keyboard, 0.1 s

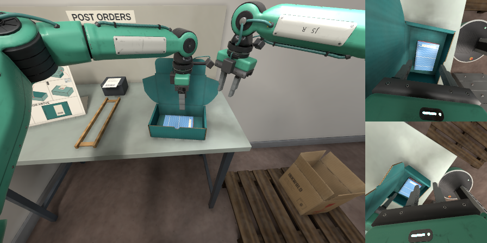R 153 256 460, -7 100 4, 68 8 -73, 36. L 2 320 490, 1 100 0, -9 0 -100, 74. Base. Head 1 41. Camera 465, 0 66 75, 100 0 0

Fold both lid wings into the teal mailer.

R> a6 r5 w4 k1 e7 j1 L> a23 r17 w2 x9
